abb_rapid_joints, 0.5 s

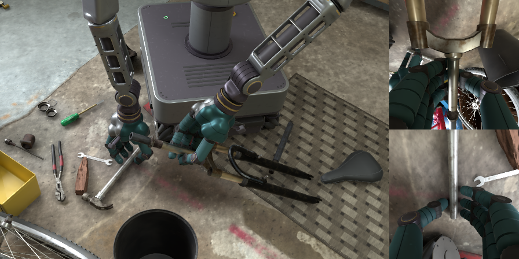R joints 52 116 -2 54 53 -13 26, 350 -373 30, 2 -2 -100, -65 -76 0, 31, tips 0 -31 232, 37 28 235, 0 29 235, -37 30 235. L joints 22 113 28 71 71 -15 73, 570 -212 286, 9 -50 -86, 99 -1 11, 0, tips 0 12 231, 37 -4 233, 0 -11 235, -37 -4 234. Torso joints 20. Camera 1372 -420 1402, -62 18 -76, 20 98 7
T_ROB_R: MoveAbsJ [52.3,115.9,-2.2,54.3,52.6,-12.6,25.5], vmax, fine, tool0;
T_ROB_R: g_MoveTo 31.3;
T_ROB_R: Set_thumb [0.0,-31.1,231.9];
T_ROB_R: Set_index [36.8,28.1,234.7];
T_ROB_R: Set_middle [0.0,28.5,234.9];
T_ROB_R: Set_ring [-36.8,29.7,235.1];
T_ROB_L: MoveAbsJ [22.0,112.8,28.4,70.8,71.2,-15.4,72.9], vmax, fine, tool0;
T_ROB_L: g_MoveTo 0.0;
T_ROB_L: Set_thumb [0.0,11.6,230.9];
T_ROB_L: Set_index [36.8,-4.3,233.2];
T_ROB_L: Set_middle [0.0,-11.1,235.1];
T_ROB_L: Set_ring [-36.8,-4.1,233.9];
Set_torso [19.6];

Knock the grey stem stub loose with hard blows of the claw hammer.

T_ROB_R: MoveAbsJ [53.0,116.6,-0.3,49.3,72.6,-11.9,3.5], vmax, fine, tool0;
T_ROB_R: g_MoveTo 31.9;
T_ROB_R: Set_thumb [0.0,-31.7,231.7];
T_ROB_R: Set_index [36.9,27.8,234.6];
T_ROB_R: Set_middle [0.0,29.0,234.8];
T_ROB_R: Set_ring [-36.9,28.0,234.1];
T_ROB_L: MoveAbsJ [22.3,112.3,28.6,71.6,70.7,-15.8,73.5], vmax, fine, tool0;
T_ROB_L: Set_thumb [0.0,-5.4,222.9];
T_ROB_L: Set_index [36.9,1.1,230.7];
T_ROB_L: Set_middle [0.0,0.1,230.1];
T_ROB_L: Set_ring [-36.9,4.1,230.6];
